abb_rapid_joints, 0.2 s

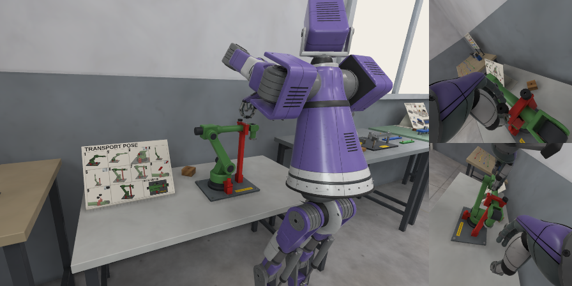R joints 54 45 -21 100 80 -94 -33, 459 -223 394, -1 -4 -100, 41 91 -4, 41, tips 15 19 124, 24 75 125, 6 75 126, -10 40 66. L joints 121 1 -111 92 90 -106 155, 441 5 421, 8 4 -100, -34 -94 -7, 21, tips 15 -28 123, 24 -63 125, 6 -64 125, -10 -43 56. Torso joints 525. Base. Camera -557 675 614, 86 -41 -29, -42 -91 4
T_ROB_R: MoveAbsJ [54.3,44.6,-21.0,99.6,80.2,-94.0,-32.8], vmax, fine, tool0;
T_ROB_R: g_MoveTo 40.9;
T_ROB_R: Set_thumb [14.7,18.7,124.4];
T_ROB_R: Set_index [24.1,74.6,125.0];
T_ROB_R: Set_middle [6.5,74.6,125.6];
T_ROB_R: Set_ring [-9.9,40.3,65.9];
T_ROB_L: MoveAbsJ [121.1,1.3,-111.3,91.6,90.2,-105.6,155.0], vmax, fine, tool0;
T_ROB_L: g_MoveTo 20.5;
T_ROB_L: Set_thumb [15.4,-28.1,123.4];
T_ROB_L: Set_index [24.0,-63.3,124.8];
T_ROB_L: Set_middle [5.8,-64.0,124.7];
T_ROB_L: Set_ring [-10.2,-43.2,56.0];
Set_torso [524.8];
Set_base [0.0,0.0,0.0];

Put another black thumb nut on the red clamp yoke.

T_ROB_R: g_MoveTo 41.2;
T_ROB_R: Set_thumb [14.6,19.0,124.4];
T_ROB_R: Set_middle [6.5,74.7,125.6];
T_ROB_R: Set_ring [-9.9,40.6,65.4];
T_ROB_L: MoveAbsJ [119.5,1.0,-112.1,91.5,89.3,-104.8,155.6], vmax, fine, tool0;
T_ROB_L: g_MoveTo 5.4;
T_ROB_L: Set_thumb [15.5,-37.6,120.8];
T_ROB_L: Set_index [23.4,-59.3,123.8];
T_ROB_L: Set_middle [5.7,-58.9,122.7];
T_ROB_L: Set_ring [-10.2,-43.3,56.0];
Set_base [0.1,0.2,0.0];
